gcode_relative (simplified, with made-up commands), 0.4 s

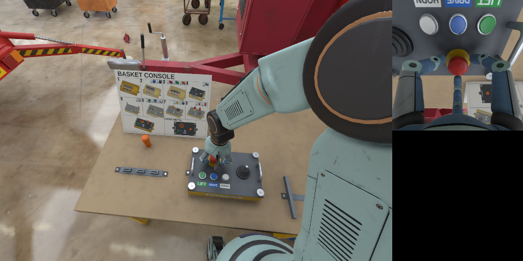R 340 169 91, 2 0 -100, 50 87 1, 52, tips 0 -34 146, 29 17 147, -30 17 147. Base. Camera 41 217 701, 57 5 -82, 10 -100 0

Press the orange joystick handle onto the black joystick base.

G91 G1 X6.8 Y24.7 Z41.7 A0.0 B0.0 C-2.5 S53.5
M100 (index) 1.5 0.3 -0.3
M100 (middle) -1.0 -0.1 0.0
